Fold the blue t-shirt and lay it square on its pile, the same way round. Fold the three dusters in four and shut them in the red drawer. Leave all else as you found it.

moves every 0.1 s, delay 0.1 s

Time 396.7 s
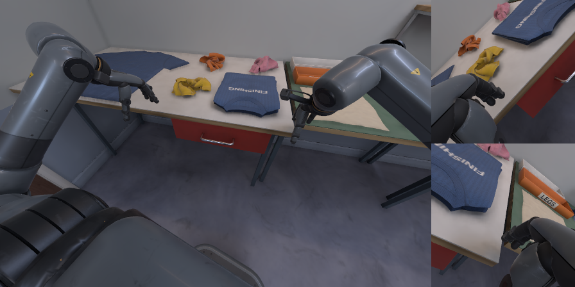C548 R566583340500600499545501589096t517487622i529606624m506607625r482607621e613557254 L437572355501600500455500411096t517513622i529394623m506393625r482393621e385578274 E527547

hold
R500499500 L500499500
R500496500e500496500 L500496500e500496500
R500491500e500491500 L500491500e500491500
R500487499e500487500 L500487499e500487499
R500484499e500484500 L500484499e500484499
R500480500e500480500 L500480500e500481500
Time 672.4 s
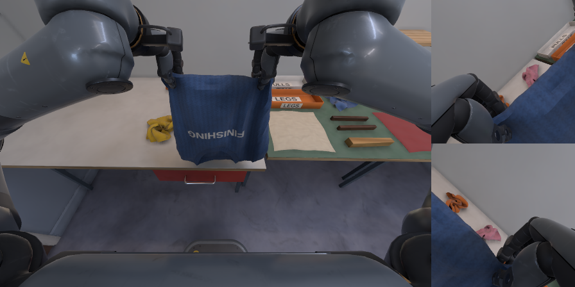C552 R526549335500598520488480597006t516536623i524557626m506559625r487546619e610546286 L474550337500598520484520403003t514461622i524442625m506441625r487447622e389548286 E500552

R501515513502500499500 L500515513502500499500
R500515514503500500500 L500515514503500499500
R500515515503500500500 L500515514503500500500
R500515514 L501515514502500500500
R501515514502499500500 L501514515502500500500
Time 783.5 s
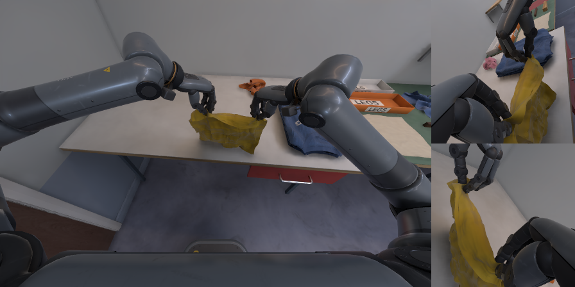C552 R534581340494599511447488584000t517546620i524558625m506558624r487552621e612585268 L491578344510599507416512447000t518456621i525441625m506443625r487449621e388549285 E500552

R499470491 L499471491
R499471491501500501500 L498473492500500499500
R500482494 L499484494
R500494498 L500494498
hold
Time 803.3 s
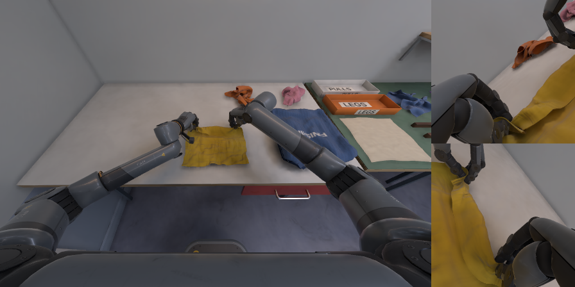C552 R523633379500600500438500579000t517546620i524558625m506558624r487552621e589594287 L473634380514591540469542415000t516453619i524444624m506443623r487446621e400597272 E500552

Li498519491m500509496r500502500
Lt505476487i498520491
Lm500510496
hold
Lt505476486r500501500
L500499499500501500500t505475486i498521490m500511495
R501496499 L497495500499506501500
R501492499501501501500 L494490501497512502500
R501490499 L492487502497515502500
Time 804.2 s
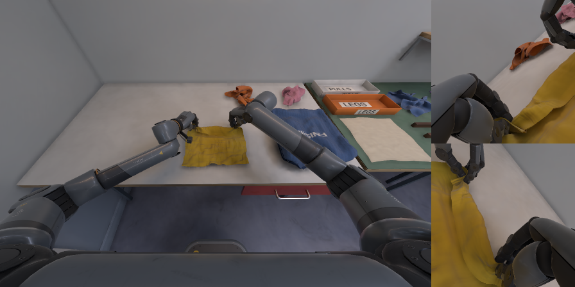C552 R523632379500600500438500579000t517546620i524558625m506558624r487552621e589593287 L472633380516591538464541416000t516452620i524444624m506443624r487448621e398595273 E500552

R501491499501501500500 L493487501497515502500e481453516
R502490498501501500500 L494488500496515502500e485449517
R502490498501502501500 L495488499496515502500e490446518
R502490498 L497488498496515502500e495444518
R503490497 L498488497496514503500e502440520
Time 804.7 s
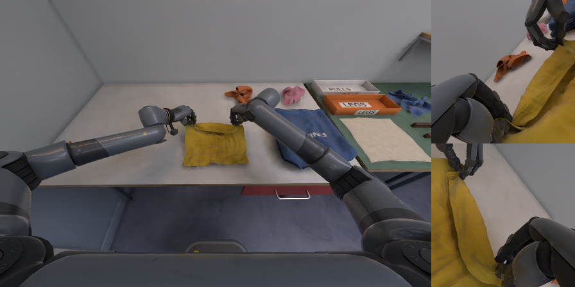C552 R524627378498600503441497580000t517546620i524558625m506558624r487552621e591593286 L469627379521594527440534427000t516452620i524444624m506443624r487448621e389571281 E500552

R502491497501501501500 L498490496497511502500e506443517
R502494497e502500497 L498492496497508502500e508454513
R501495496e503501498 L498494495497507502500e511459511
R501493495501500500500 L498494494498507502500r500501500e510465507
R502491493501501501500 L498490491498509503500e499488497
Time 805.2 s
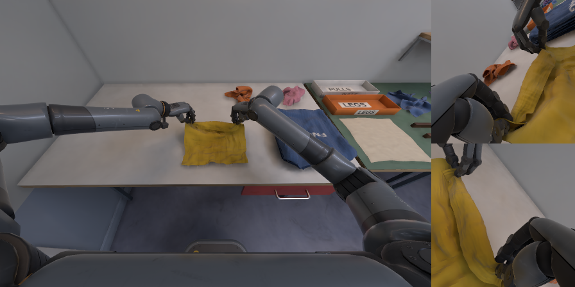C552 R525623377497600504441495581000t517546620i524558625m506558624r487552621e593593285 L467622378522596519428529437000t516452620i524444624m506443624r487448621e392544289 E500552

R502489490501501501500 L499488485498511503500e490506490
R502488487501501500500 L497487481497513503500
R502489484502502500500 L495487481497513503500
R503488484502502501500 L495487480498513503500
R503490485 L496489481498511503500
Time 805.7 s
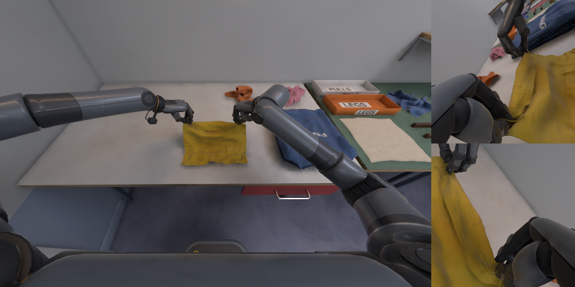C552 R526617370496600507444492582000t517546620i524558625m506558624r487552621e597593281 L466616370520597512415523452000t516452620i524444624m506443624r487449621e389543286 E500552

R503494491 L497493489
hold
L498501500
L499502500499500500500
R501500501 L499501500
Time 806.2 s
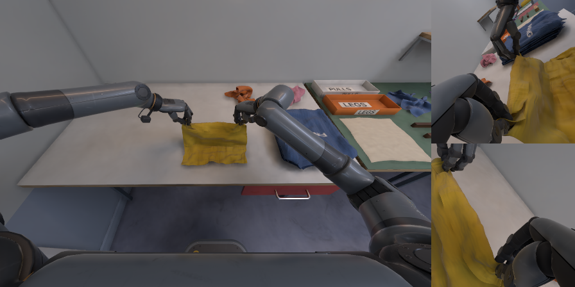C552 R526615367495600507444491582000t517546620i524558625m506558624r487552621e599593278 L465613366519598509412521458000t516451620i524444624m506443625r487449621e387543283 E500552

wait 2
L498501500
hold
R502500498 L498502498
R502502491501501501500 L498503490500500501500
R502504484502502501500 L498505483499500502500
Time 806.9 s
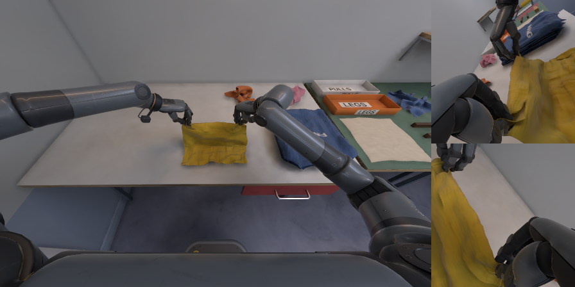C552 R526615367495600507444492582000t517546620i524558625m506558624r487552621e599593278 L465613366519598509412521458000t516451620i524444624m506443625r487449621e387543283 E500552

R502505481502502501500 L498505480
R503506481502502501500 L498506480499499502500
R503507482502502501500 L498508481499499503500e496491492
R503508482502502501500 L498509482
R503509483502501501500 L498510482
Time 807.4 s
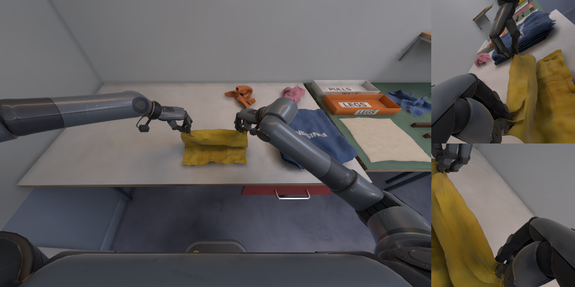C552 R526617357493599511447487584000t517546620i524558625m506558624r487552621e603597269 L465616356517598508411519458000t516451620i524444624m506442625r487449621e384540279 E500552

R503510483503501501500 L497511482
R503511483503502501500 L497512482
R503512483502502501500 L497514482m500512494
R503514484502502501500 L497515483
R503513487502501500500 L497514486
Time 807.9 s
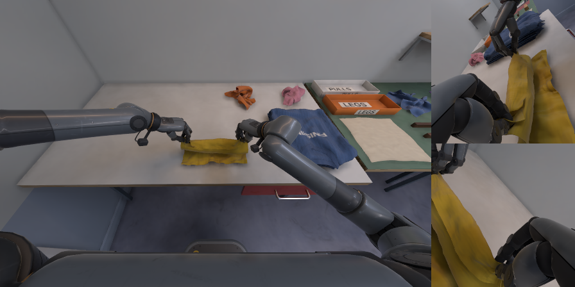C552 R527622348490598516450481584000t517546620i524558625m506558624r487552621e605601258 L465621346517598508411518458000t516451619i524444624m506442625r487449621e382539274 E500552

R502508493502501500500 L497509492
L497504497
hold
hold
R503495507498499499500 L498496507500499501500
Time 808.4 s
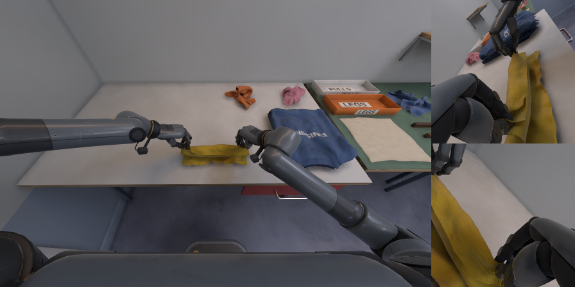C552 R526626344489598518451479585000t517546620i524558625m506558624r487552621e605603252 L465625342517598508411518458000t516451619i524444624m506442625r487449621e381540273 E500552

R502490514497499498500 L499491514500498501500
R502490519497499498500 L499489519499497501500
R501492520498499498500 L498491520499497501500
R502494521498498498500 L498493521500497501500e506500510
R502495522497498498500 L498496522500497500500e506500510
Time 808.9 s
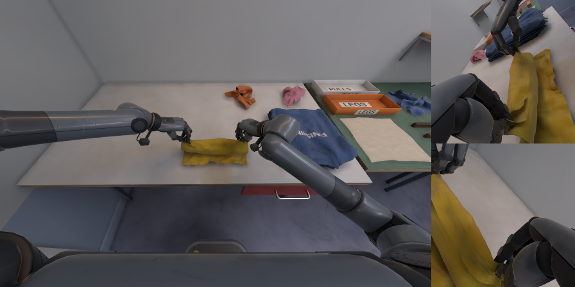C552 R526622352491599514449483584000t517546620i524558625m506558624r487552621e604599263 L465620350516598508412518455000t516451619i524444624m506442625r487449621e383539277 E500552

R502498524497499498500 L499499524500497500500e508503513
R502501526498499498500 L498501526500497501500
R502502528499499498500 L498503528500497501500
R502503529498499499500 L498504529500496500500
R502504528498498499500 L497504529500496500500
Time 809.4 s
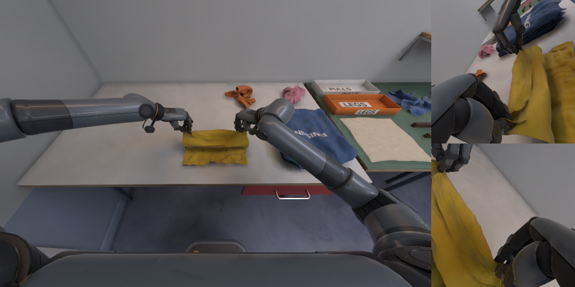C552 R527621363494599510446488583000t517546620i524558625m506558624r487552621e600597272 L465620362515598509414518452000t516451620i524444624m506442625r487449621e387541283 E500552

R502504526499498498500 L497506527500496501500i498521490
R502505523 L498507524500497501500
R503506520 L498507522500497500500
R503508518 L497508521e511509512
R502510517 L497510520500497501500
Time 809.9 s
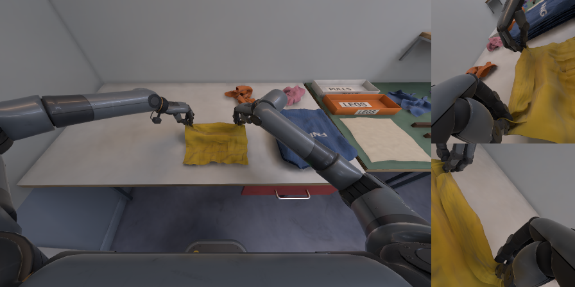C552 R527624376495600507444491582000t517546620i524558625m506558624r487552621e595594281 L465622375515598509417518447000t516451620i524444624m506442625r487449621e393547290 E500552

R502511516 L497512519500497501500
R502512515 L498514518
R502513513 L497515517500498500500
R502512511 L497514515500497500500
R502508506 L497510509
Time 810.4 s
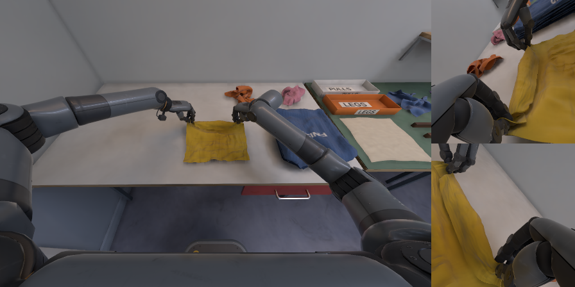C552 R527629384495600508444491582000t517546620i524558625m506558624r487552621e590594285 L465628385515598510418518445000t516451620i524444624m506442625r487449621e399553296 E500552

hold
hold
hold
hold
R503494497499502500500 L498493495500501501500
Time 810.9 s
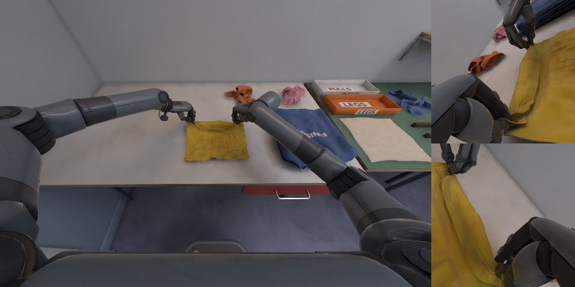C552 R526631386495600508444491582000t517546620i524558625m506558624r487552621e589594286 L465630388515598510419518444000t516451620i524444624m506442625r487449621e401555297 E500552

R503486492499504500500 L498484490500502501500
R503483488500505499500 L498481486500503501500
R503486487500505499500 L498484484500503500500
R503489487500505500500 L498487484500503500500e490488492
R503491486500504500500 L498490484499502501500
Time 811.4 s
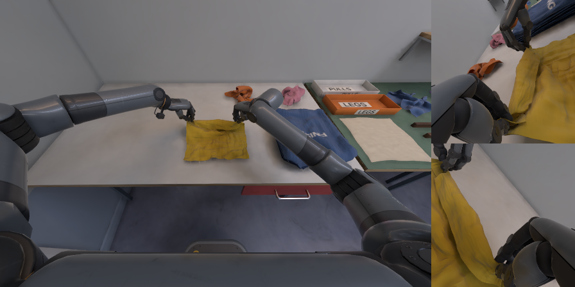C552 R527625381495600508449491586000t517546620i524558625m506558624r487552621e592594284 L465623382515598510417518448000t516451620i524444624m506442625r487449621e396550294 E500552

R502492485500504499500 L498491482499502501500
R502492484500504499500 L498492481500503500500
R502494483500504499500 L497494481500503500500
R502496483499504499500 L497496480499503501500
R503498483499505500500 L497498480499503501500
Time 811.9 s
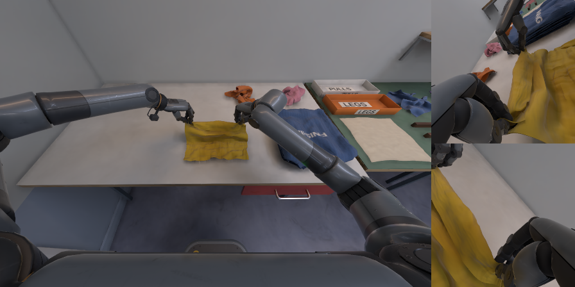C552 R527620373496600509456491589000t517546620i524558625m506558624r487552621e595596279 L465618373516598509414518452000t516451620i524444624m506442625r487449621e391545288 E500552

R503499483500506500500 L498499480499503500500
R503500482500506499500e507502489 L498500480500503500500
R502500481500505499500 L497501480500503501500
R502500481500505499500 L497501479499503501500
R503501482499506500500 L497501480499502501500
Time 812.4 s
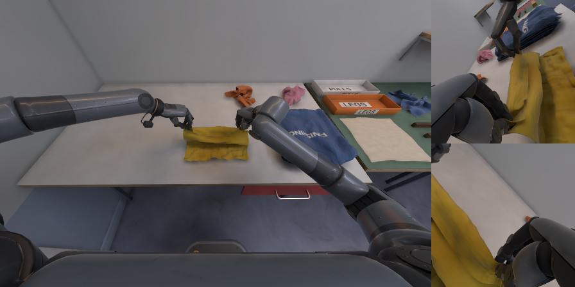C552 R527620363496600509464491593000t517546620i524558625m506558624r487552621e598598273 L466617362516598508411518458000t516451620i524444624m506442625r487449621e387543283 E500552

R503502483499506500500 L498503481499502501500e494493490
R502505483500506499500 L498506481499503502500
R502508483500507499500 L498509481499503502500
R502511483500507499500 L498513481499503502500
R503514483499507499500 L498516482499503502500
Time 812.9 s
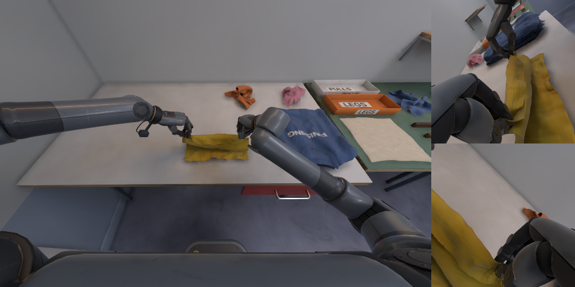C552 R527621354497600509475491596000t517547620i524558625m506558624r487552621e599602267 L466619351515599506409517462000t516451619i524444624m506442625r487449621e384541278 E500552

R503514484499506499500 L498516484499503502500
R502509490 L498511489
R502504497500502499500
hold
hold
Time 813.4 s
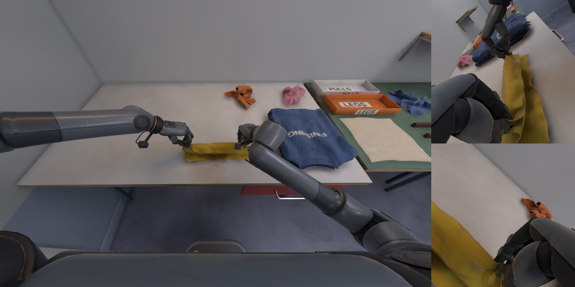C552 R528626347498600509482491598000t517547620i524558625m506558624r487552621e599605262 L466625345514599505407515466000t516451619i524444624m506442625r487449621e383542277 E500552

R502490506500498500500 L497490506500498501500
R502478511500495500500 L498478512500496501500
R502472514501494499500 L498473516500495501500
R502473515501494499500 L498474516500495501500
R502473516500494500500 L498474516500495501500e503489502
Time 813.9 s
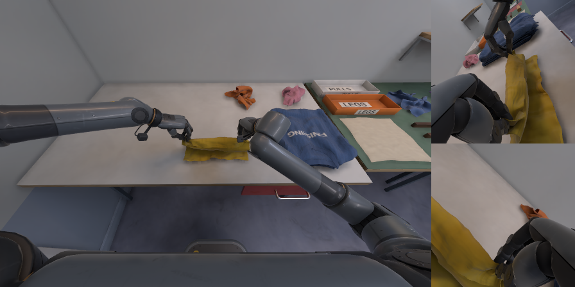C552 R527618351497600509477490597000t517547620i524558625m506558624r487552621e599602266 L466617349514599506409515462000t516451619i524444624m506442625r487449621e383539276 E500552

R502474516500495500500 L498474517500495501500
R502474516501495500500 L498474517499495501500
R501474516501494500500 L499474517499495500500
R501474516501495500500 L499474517500495500500
R501474517501496500500 L499474517501496500500
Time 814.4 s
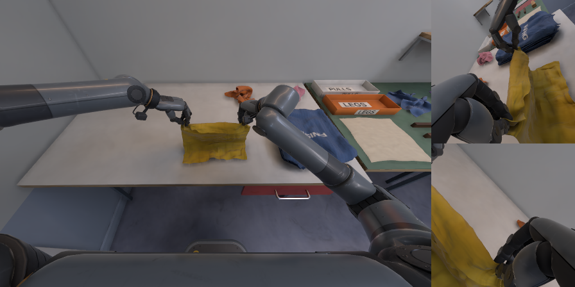C552 R527605359496599510467489594000t517547620i524558625m506558624r487552621e598596275 L466603358513599506412514454000t516451619i524444624m506442625r487449621e385535278 E500552

R501475517501496500500 L498475518500497500500
R501475517501496500500 L498475518500497500500
R502475518500496500500 L499475519500497500500
R502475518500496500500 L499475519500496500500e508492508
R501476518501496500500 L499475519501496500500
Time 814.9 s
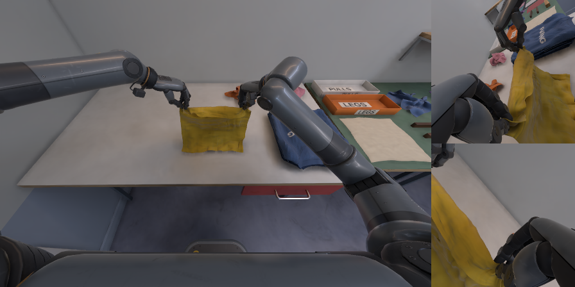C552 R527592368495599510460488591000t517547620i524558625m506558624r487552621e596589284 L466590367513599508415515450000t516451619i524444624m506442625r487449621e387533281 E500552

R501476519501496500500 L499475518501497500500
R501476519501496500500 L498475519500497499500
R501476519501496500500 L498476520500496499500
R502477520501496501500 L499477520500496500500
R502479519501496501500 L499478518500497500500
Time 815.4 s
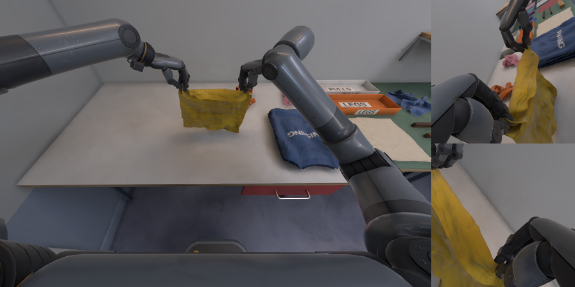C552 R527578379494599511453487587000t517547620i524558625m506558624r487552621e592579295 L466575378515599509418517445000t516451619i524444624m506442625r487449621e393529286 E500552

R502487511 L499486512
R501495504
hold
hold
hold
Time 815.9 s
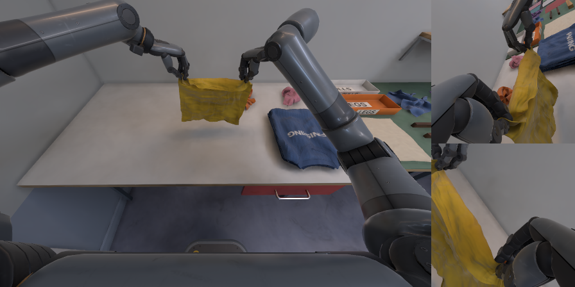C552 R527573383493599512450486586000t517547620i524558625m506558624r487552621e590577297 L466570382515598509419518444000t516451619i524444624m506442625r487449621e395529288 E500552

hold
hold
hold
hold
hold
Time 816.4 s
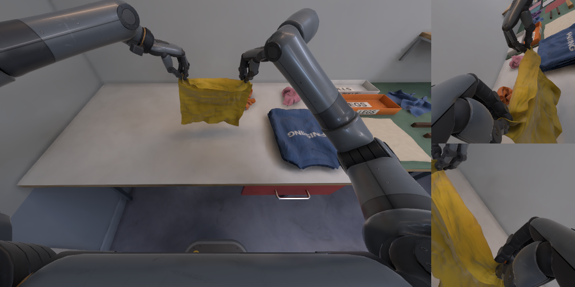C552 R527573383493599512450486586000t517547620i524558625m506558624r487552621e590577297 L466570382515598510419518444000t516451619i524444624m506442625r487449621e394529288 E500552

hold
hold
hold
hold
hold
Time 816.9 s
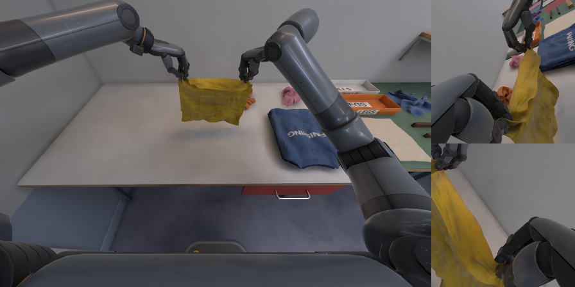C552 R527573383493599512450486586000t517547620i524558625m506558624r487552621e590577297 L466570382515598510419518444000t516451619i524444624m506442625r487449621e394529288 E500552

hold
hold
hold
hold
hold
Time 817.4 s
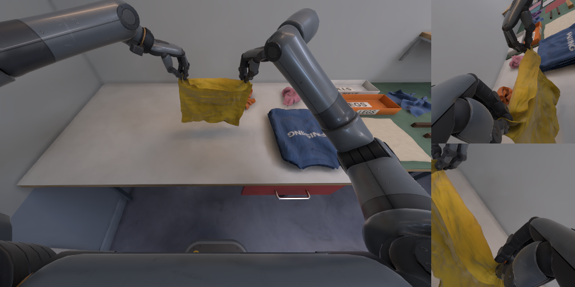C552 R527573383493599512450486586000t517547620i524558625m506558624r487552621e590577297 L466570382515598510419518444000t516451619i524444624m506442625r487449621e394529288 E500552

hold
hold
hold
hold
hold
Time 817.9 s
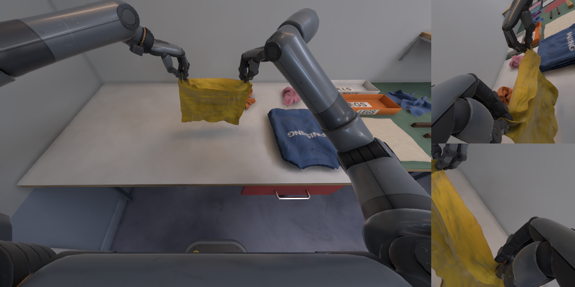C552 R527573383493599512450486586000t517547620i524558625m506558624r487552621e590577297 L466570382515598510419518444000t516451619i524444624m506442625r487449621e394529288 E500552

hold
hold
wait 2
R501501509 L498508510500498501500
R501503517 L498516518500497501500
R502506519 L499520518500497500500e509505511
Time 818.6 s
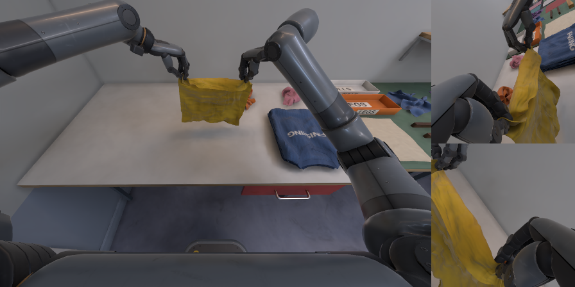C552 R527573385493599512450486586000t517547620i524558625m506558624r487552621e589576298 L466572385514598510420517443000t516451619i524444624m506442625r487449621e396530291 E500552

R502507515 L498519514500497500500
R501507508 L498517508500496500500
R501507502 L498516503
R501509497501501500500 L498516498500499501500
R501512493501502500500 L498516494500501501500
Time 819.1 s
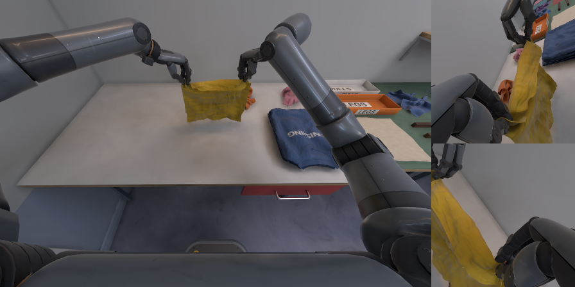C552 R527577390493599512450486586000t517547620i524558625m506558624r487552621e587576299 L466580389514598511422518440000t516451619i524444624m506442625r487449621e398532293 E500552

R502514488500503499500 L498516487500503500500
R502514482 L498515481500503500500
R501512475500502500500 L497513475500503501500
R501511469500503500500 L497513470499503501500
R502511465 L498513466500503500500e484496480
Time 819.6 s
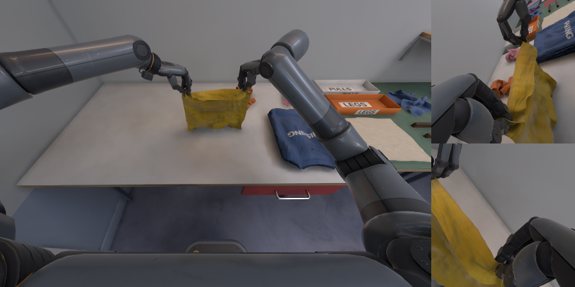C552 R527584380493599513454486588000t517547620i524558625m506558624r487552621e593584291 L466588379514598510418518445000t516451619i524444624m506442625r487449621e392534287 E500552

R502512464500502500500 L498514464500503500500
R501515467e515512477 L498516466
R501518470499501499500 L497519470499501501500
R501521472499501499500 L497521472499501501500
R501522474 L498523473499501501500
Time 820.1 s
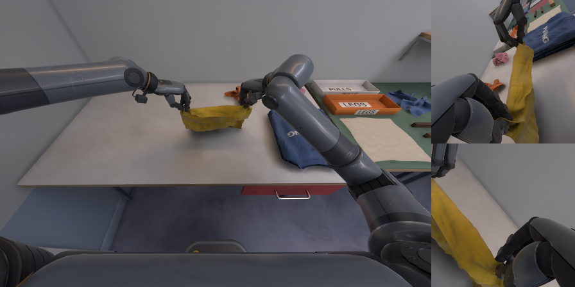C552 R528591364494599513456486589000t517547620i524558625m506558624r487552621e599590281 L466594364515598510416518448000t516451619i524444624m506442625r487449621e386533279 E500552

R501523474500501500500 L498524474499501501500
R502524474 L498525474500501500500
R502524474 L498524475500501500500
R501524474 L498524474499501501500
R501524474 L498523475500501501500
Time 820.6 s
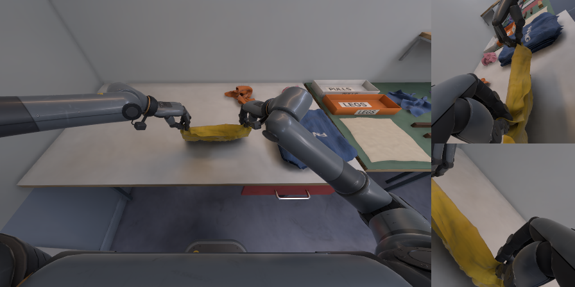C552 R528604348494599513458485589000t517547620i524558625m506558624r487552621e604598265 L466607348516598509415518451000t516451619i524444624m506442625r487449621e381535271 E500552

R501525474 L498524475500501500500
R502525474 L498524475500502500500
R502523476 L498523477
R501515485 L498515485
R501506495
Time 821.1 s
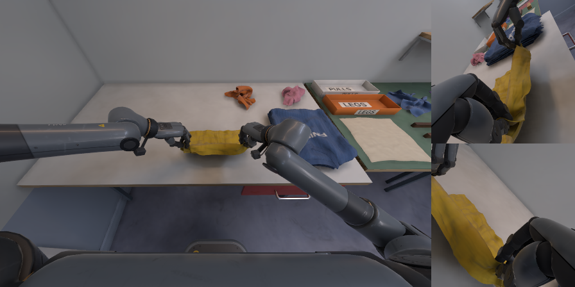C552 R528616336493599513458485589000t517547620i524558625m506558624r487552621e606601253 L466618336516598509413518454000t516451619i524444624m506442625r487449621e378537267 E500552

hold
hold
hold
hold
R501502507499499499500 L498502506499498502500e502498505
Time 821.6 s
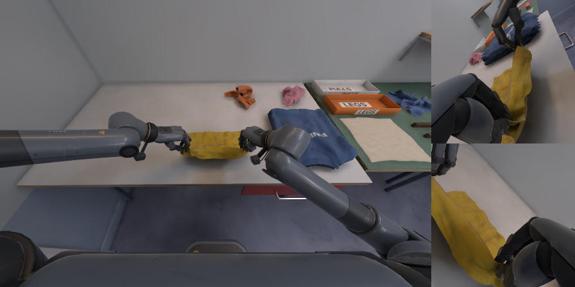C552 R528617334493599513458486589000t517547620i524558625m506558624r487552621e607602251 L466619335516598509413518454000t516451619i524444624m506442625r487449621e378538266 E500552

R500505514498498498500 L497503512499497502500
R500507518497498498500 L497505516499497502500
R499507519497498499500 L496506516499496502500
R499508520498498499500 L496506516499496502500
R499509521498498499500 L495507518499496502500
